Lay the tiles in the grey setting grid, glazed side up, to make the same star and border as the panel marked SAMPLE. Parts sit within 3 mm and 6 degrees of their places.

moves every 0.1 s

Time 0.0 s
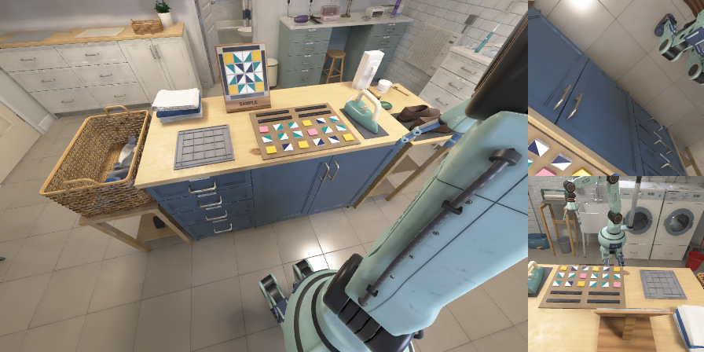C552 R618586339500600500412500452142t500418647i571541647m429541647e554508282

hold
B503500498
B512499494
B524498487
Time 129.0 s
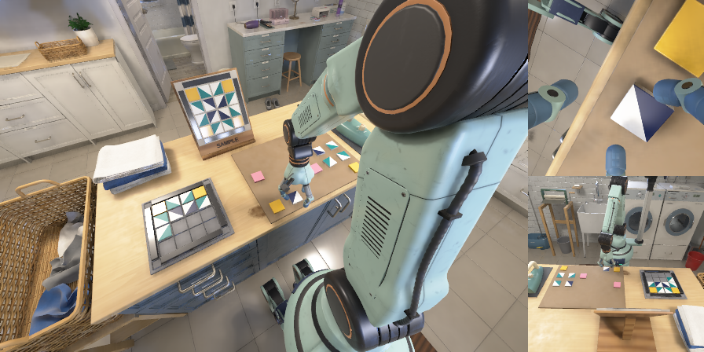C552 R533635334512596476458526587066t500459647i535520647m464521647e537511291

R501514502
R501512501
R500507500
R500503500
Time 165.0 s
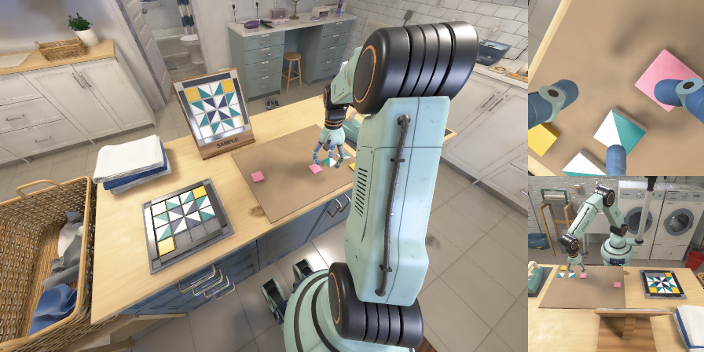C552 R570632375513597478447526581066t500459647i536521647m464521647e548525316

R531508519
R517510511
R506507504
hold
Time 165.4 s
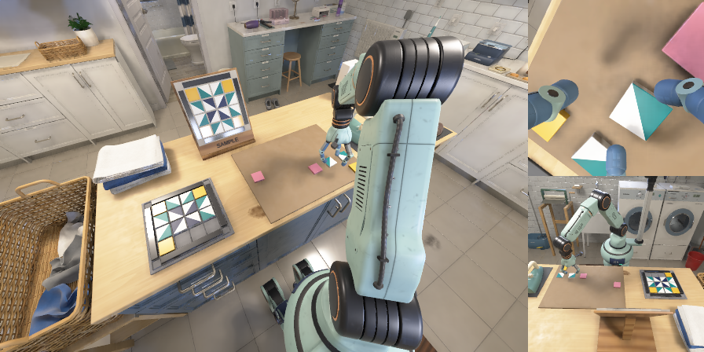C552 R577635379514597478447526581066t500459647i536521647m464521647e552530321

hold
R500500501
R500501501
R501507500
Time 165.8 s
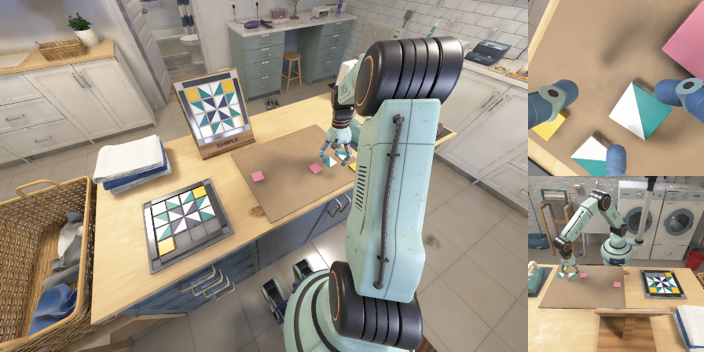C552 R577635380514597479447526581066t500459647i536521647m464521647e552530321

R501513500
R501512501
R500508501
R500503500
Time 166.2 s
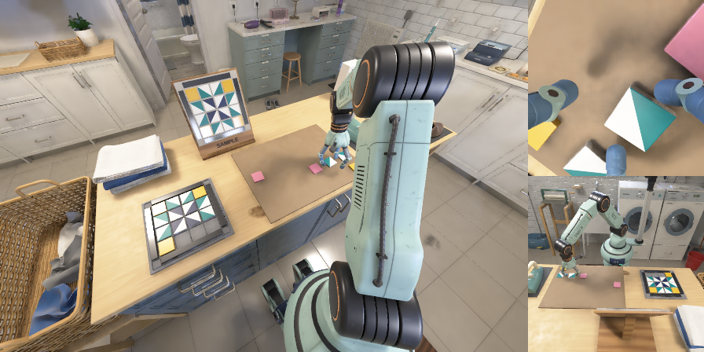C552 R578640380514597478447526581066t500459647i536521647m464521647e553532323

hold
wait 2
Ri491495502m508495502
hold
Ri491495501m509495501
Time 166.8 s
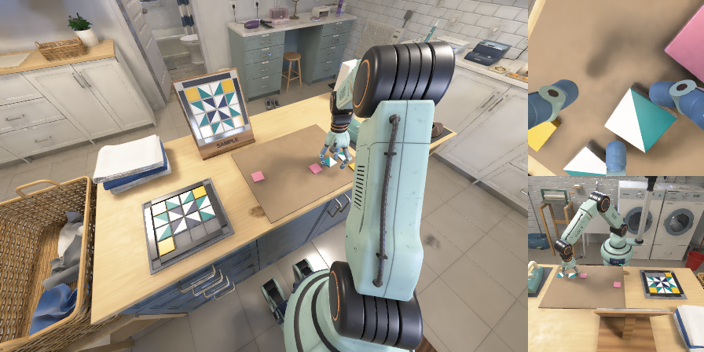C552 R578640380514597479447526581059t500459647i531518648m469518648e553532323

Ri489493499m511493499
Ri488493498m512493498
Ri488493498m512493498
Ri486495497m513495497
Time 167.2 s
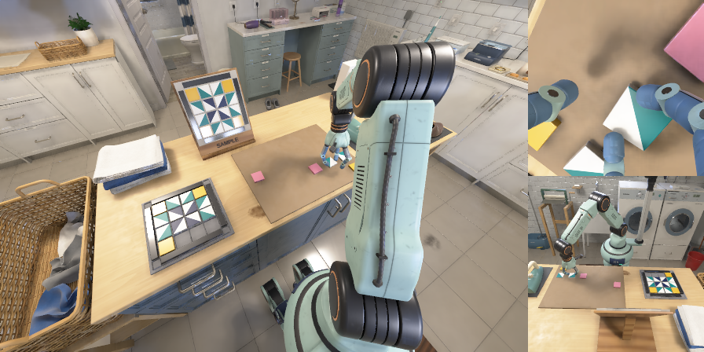C552 R578640380514597479447525581049t500459647i525512648m475512648e553532323

Rm514496497
hold
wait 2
R499494498
R495486496
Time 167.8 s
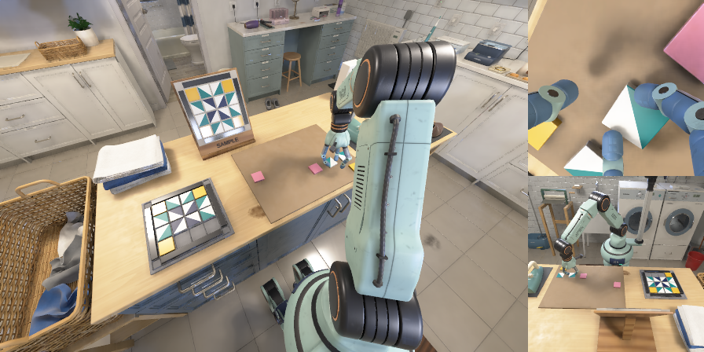C553 R577639380514597479447526581047t500459647i525511649m475511650e552531322

R480481488
R464481479
R453487473499501500500
R449495470
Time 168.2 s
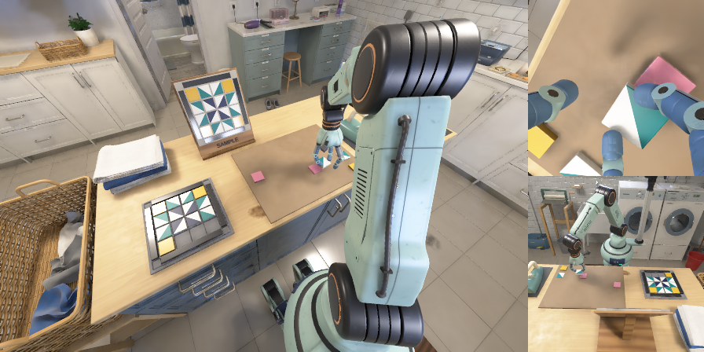C552 R563631372514597479447526581047t500459647i525510649m475511650e546523314

R447499469500501500500
R446500468500501500500
R447500469
R446500469499502501500
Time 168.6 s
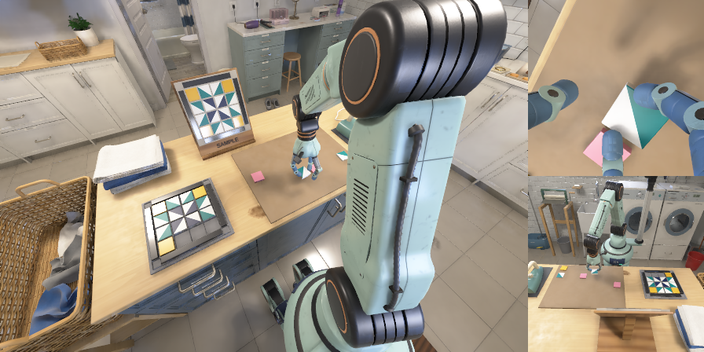C552 R540631358515597479448526582047t500459647i525510649m475511650e537517303

R446500469
R446500468
R446500468499501501500
R445500468
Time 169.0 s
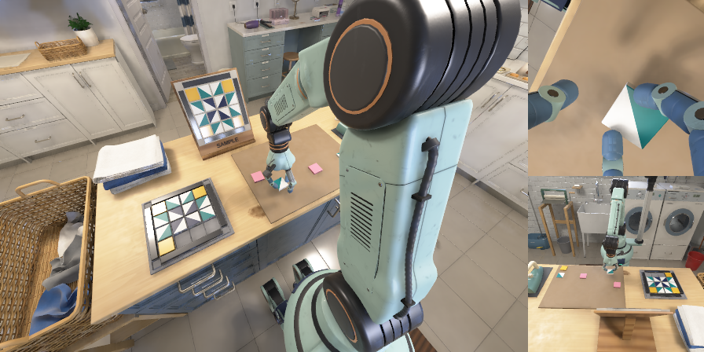C552 R519631346514597478450526582047t500459647i525510649m475511650e531515296

R445500469500502501500
R445500468
R446500468
R445501468499501501500
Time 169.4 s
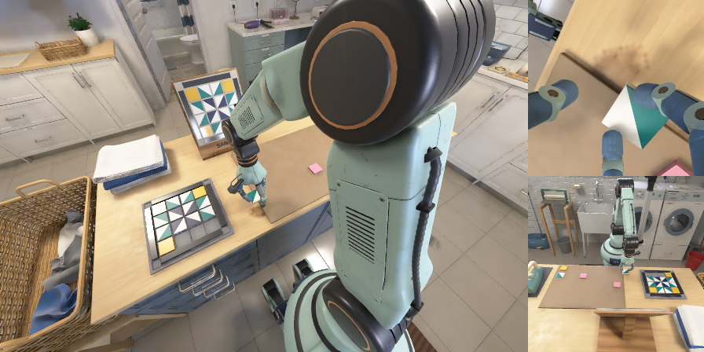C552 R493631330514597479451526583047t500459647i525510649m475511650e525515292

R446501469499502501500
R445500468
R445500468
R445501468499501501500
